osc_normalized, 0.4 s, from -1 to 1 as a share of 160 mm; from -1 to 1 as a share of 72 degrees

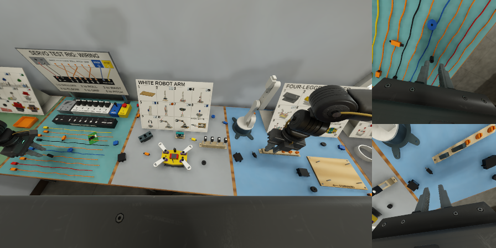R 356 -392 945, 0 0 -100, -32 -95 0, 23. L 368 745 876, -1 -1 -100, -99 -17 1, 24. Base. Head 0 55. Camera 123 1 1478, 57 0 -82, 0 -100 0

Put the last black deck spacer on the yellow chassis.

[0.000, 0.000, 0.000, 0.000, 0.000, 0.000, 0.58, 0.001, 0.022, -0.122, 0.000, 0.000, 0.000, 0.57, 0.000, 0.000, 0.000, 0.000, 0.000]
